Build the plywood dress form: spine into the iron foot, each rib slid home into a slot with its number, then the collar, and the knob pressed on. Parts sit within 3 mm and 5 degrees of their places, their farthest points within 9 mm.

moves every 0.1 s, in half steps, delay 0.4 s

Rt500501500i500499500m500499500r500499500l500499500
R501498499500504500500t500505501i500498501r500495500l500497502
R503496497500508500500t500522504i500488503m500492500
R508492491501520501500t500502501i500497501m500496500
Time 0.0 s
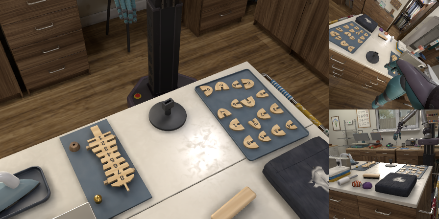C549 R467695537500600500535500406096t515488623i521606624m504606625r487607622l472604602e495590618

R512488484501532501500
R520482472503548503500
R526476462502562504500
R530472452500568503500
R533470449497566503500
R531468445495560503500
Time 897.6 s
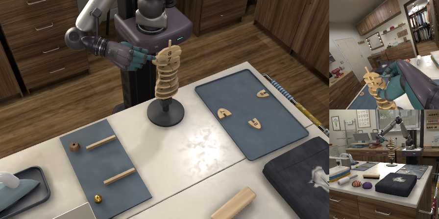C549 R487693471586541532544475414026t515518624i516574626m506543574r490541566l479539559e478632531

R513506506
R522510512
R526512513500500503500
R530514514
R532514515
R533514514
R532514515
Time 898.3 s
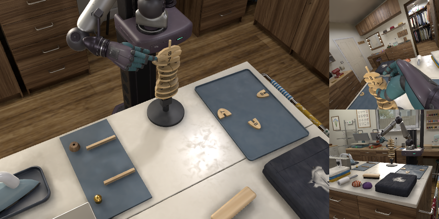C549 R488694471586540532544475414028t515517625i516576626m506543574r490541566l479540559e478632531

R529512513
R525512511
R516508509
hold
hold
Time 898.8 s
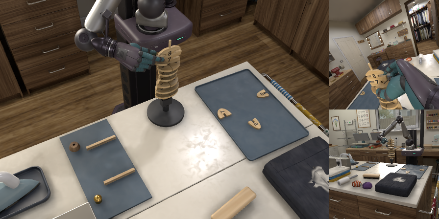C549 R494696474585541532544476414028t515517625i516576626m506543574r490541566l479540559e480631533

hold
R500500503496500496500t500502500i500498500
R500500503493500493500t500507499i500494499m500500499
R501500501493500493500t501513498i501488498m500500497r500500498l500500498
R503500497t501519496i502482496m500500497r500500497
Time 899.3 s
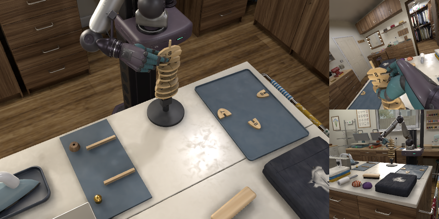C549 R498698475585541532544476414028t515517625i516576626m506543574r490541566l479540559e481630534

Rt501519495i502483495m500500497l501500497
Rt500520495i502482495m500500497r500500497
Rt498518495m500500497r500500497l501501498
Rm500500497l500500498
Rm500500497r500500497l500500498
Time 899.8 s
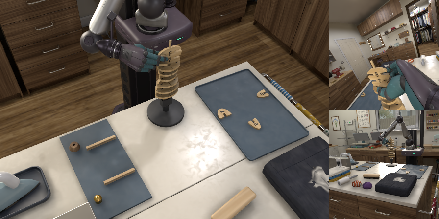C549 R498698475586540531543472414019t517523624i516569625m506543572r490541564l478540558e481631533

Rm500500497l500500498
Ri502483495m500500497r499501497l500501498
Rt497517495m500500497l500501498
Rm500501498
Rr500501499l500501499
Rt497514497i502487497m500501498r500501498l500501499
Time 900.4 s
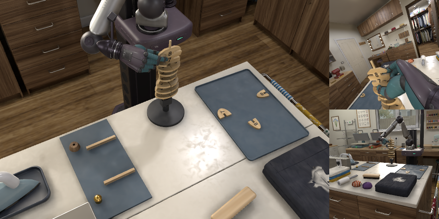C549 R498698474586540530543472414015t518525624i516567625m506544566r491540559l479540553e481631533

Rt496515496i502485496m500501499r500501499
R500498503t497517495i503484495r500501499
Ri503483495
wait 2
Rt497518495
hold
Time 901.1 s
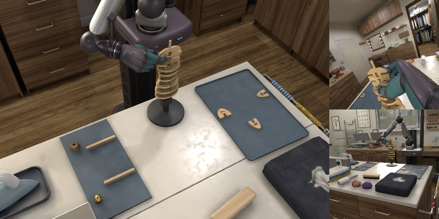C549 R498698474587540530543472414016t517525624i516567625m506545562r490543556l478542551e481631533

hold
hold
hold
hold
Rt496518495
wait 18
Rt496518495
hold
hold
hold
hold
hold
hold
